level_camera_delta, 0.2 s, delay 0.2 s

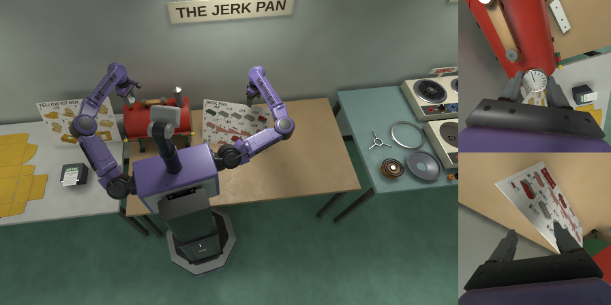R 141 1269 1048, 0 100 0, -63 0 -77, 74. L -537 1184 983, 0 100 0, -37 0 -93, 48. Base. Camera 1591, 0 88 48, 100 0 0

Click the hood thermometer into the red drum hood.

R500500500 L463484531500457500490 B500500500
